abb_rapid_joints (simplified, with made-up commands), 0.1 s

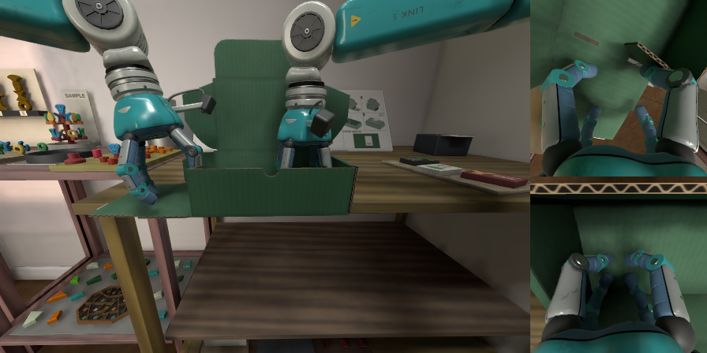R joints 96 35 -83 90 -81 82 -152, 462 -62 15, -1 0 -100, 69 72 -1, 25, tips 0 -19 123, 19 0 123, 0 19 123, -20 0 123. L joints 90 58 -80 108 -73 71 -42, 426 139 31, -7 -26 -96, -29 -92 27, 76, tips 0 42 123, 42 0 123, 0 -47 125, -43 0 123. Torso joints 387. Base. Head 0 17. Camera 170 0 124, 96 0 -30, 0 -100 0
T_ROB_R: MoveAbsJ [96.2,34.7,-82.6,90.3,-81.3,82.3,-152.3], v10, fine, tool0;
T_ROB_R: g_MoveTo 25.2;
T_ROB_R: Set_thumb [0.0,-19.4,123.2];
T_ROB_R: Set_index [19.3,0.0,123.1];
T_ROB_R: Set_middle [0.0,19.2,122.9];
T_ROB_R: Set_ring [-19.7,0.0,123.0];
T_ROB_L: MoveAbsJ [90.2,57.9,-79.9,108.1,-72.6,70.6,-41.7], v10, fine, tool0;
T_ROB_L: g_MoveTo 75.6;
T_ROB_L: Set_thumb [0.0,42.1,122.8];
T_ROB_L: Set_index [42.5,0.0,123.0];
T_ROB_L: Set_middle [0.0,-46.9,124.8];
T_ROB_L: Set_ring [-42.8,0.0,123.2];
Set_torso [386.8];
Set_base [0.0,0.0,0.0];
Set_head [-0.1,17.2];

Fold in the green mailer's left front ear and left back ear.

T_ROB_R: MoveAbsJ [95.9,34.5,-82.9,90.0,-81.4,82.2,-152.4], v30, fine, tool0;
T_ROB_R: g_MoveTo 29.2;
T_ROB_R: Set_thumb [0.0,-20.0,122.6];
T_ROB_R: Set_index [21.0,0.0,124.1];
T_ROB_R: Set_middle [0.0,22.2,124.9];
T_ROB_R: Set_ring [-20.4,0.0,123.7];
T_ROB_L: MoveAbsJ [90.8,55.4,-79.6,106.6,-72.6,70.6,-40.5], v150, fine, tool0;
T_ROB_L: g_MoveTo 74.1;
T_ROB_L: Set_thumb [0.0,43.0,123.4];
T_ROB_L: Set_index [42.1,0.0,123.0];
T_ROB_L: Set_middle [0.0,-43.8,123.8];
T_ROB_L: Set_ring [-43.4,0.0,123.2];
